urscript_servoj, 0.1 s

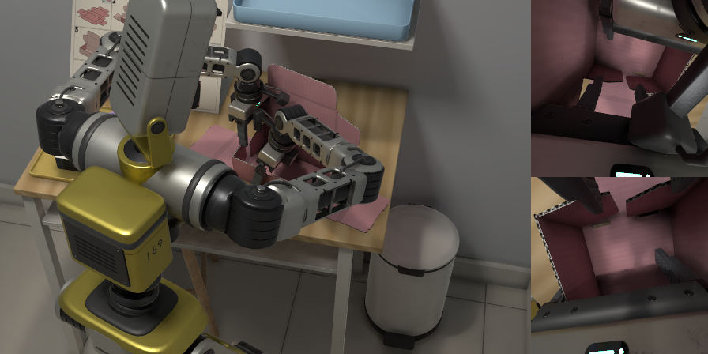R joints 69 17 -92 79 80 -62 -29, 466 17 16, 2 32 -95, 100 0 2, 109. L joints 82 22 -95 79 84 -80 -32, 496 86 80, 0 0 -100, -100 0 0, 53. Torso joints 375. Base. Camera -767 -771 1457, 59 38 -71, 53 -85 -1
servoj([1.2102, 0.3018, -1.6026, 1.3727, 1.3986, -1.0771, -0.5141]) # right
rq_move(1) # right
servoj([1.4315, 0.3880, -1.6641, 1.3844, 1.4719, -1.4018, -0.5599]) # left
rq_move(133) # left
set_torso([0.375])
set_base([0.000, 0.000, 0.0000])

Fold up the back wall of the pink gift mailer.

servoj([1.1915, 0.2819, -1.6059, 1.3190, 1.4221, -1.0811, -0.5529]) # right
servoj([1.4111, 0.3982, -1.6767, 1.4121, 1.4514, -1.3834, -0.5389]) # left
rq_move(155) # left
set_torso([0.374])
set_base([0.000, 0.000, 0.0001])
